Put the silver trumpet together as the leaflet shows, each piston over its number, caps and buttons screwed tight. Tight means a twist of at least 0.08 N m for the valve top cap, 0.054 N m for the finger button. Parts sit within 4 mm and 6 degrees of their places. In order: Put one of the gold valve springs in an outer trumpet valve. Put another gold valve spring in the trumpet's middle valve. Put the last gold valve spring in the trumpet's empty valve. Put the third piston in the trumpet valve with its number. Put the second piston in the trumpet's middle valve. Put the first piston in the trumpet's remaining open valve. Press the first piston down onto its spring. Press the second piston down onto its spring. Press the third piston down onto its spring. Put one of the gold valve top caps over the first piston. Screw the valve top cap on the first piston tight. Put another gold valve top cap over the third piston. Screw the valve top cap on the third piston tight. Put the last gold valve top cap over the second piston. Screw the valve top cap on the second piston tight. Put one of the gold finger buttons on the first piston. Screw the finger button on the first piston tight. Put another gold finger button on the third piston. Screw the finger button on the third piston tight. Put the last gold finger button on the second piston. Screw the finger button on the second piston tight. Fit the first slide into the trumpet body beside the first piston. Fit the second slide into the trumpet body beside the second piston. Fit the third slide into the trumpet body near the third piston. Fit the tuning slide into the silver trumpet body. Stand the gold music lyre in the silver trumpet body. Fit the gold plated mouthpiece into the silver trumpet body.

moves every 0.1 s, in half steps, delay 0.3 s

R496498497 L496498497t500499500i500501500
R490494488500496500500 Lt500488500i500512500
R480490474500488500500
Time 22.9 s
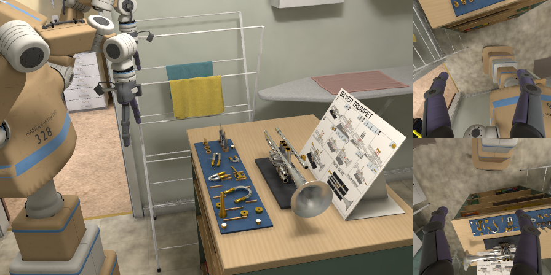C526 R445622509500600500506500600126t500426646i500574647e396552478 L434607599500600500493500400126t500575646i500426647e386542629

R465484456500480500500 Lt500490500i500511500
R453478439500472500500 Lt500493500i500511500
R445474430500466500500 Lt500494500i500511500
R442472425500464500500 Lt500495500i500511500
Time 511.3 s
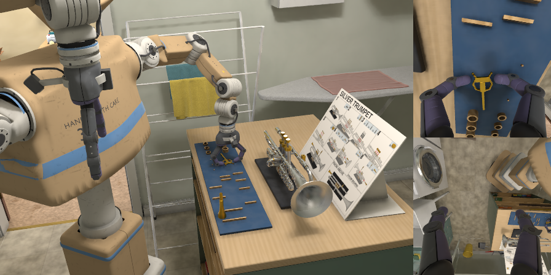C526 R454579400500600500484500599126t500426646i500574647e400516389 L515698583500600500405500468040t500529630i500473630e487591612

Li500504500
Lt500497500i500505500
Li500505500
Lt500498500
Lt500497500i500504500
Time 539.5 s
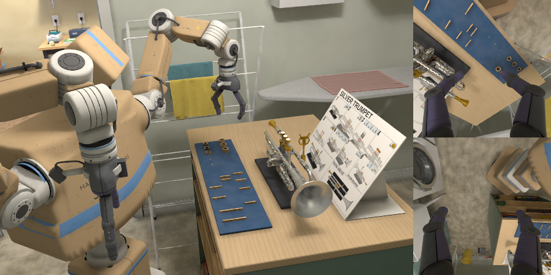C526 R454620400500600500484500599126t500426646i500574647e400556389 L517644581500600500419500559071t500544644i500457645e465568600

hold
hold
hold
hold
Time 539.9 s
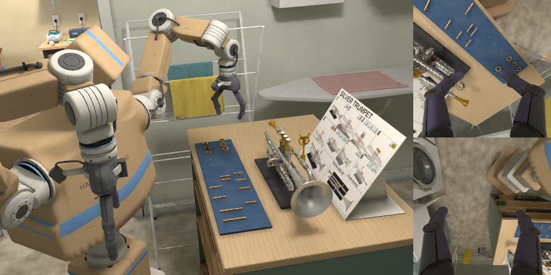C526 R454620400500600500484500599126t500426646i500574647e400556389 L517644581500600500419500559071t500544644i500457645e465568600

hold
hold
hold
hold
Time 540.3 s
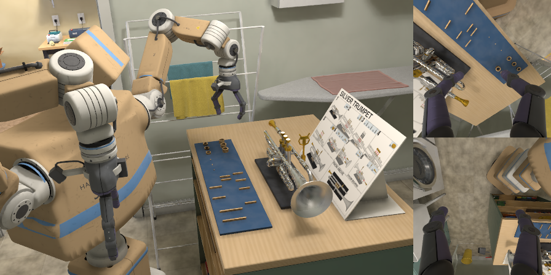C526 R454620400500600500484500599126t500426646i500574647e400556389 L517644581500600500419500559071t500544644i500457645e465568600

done
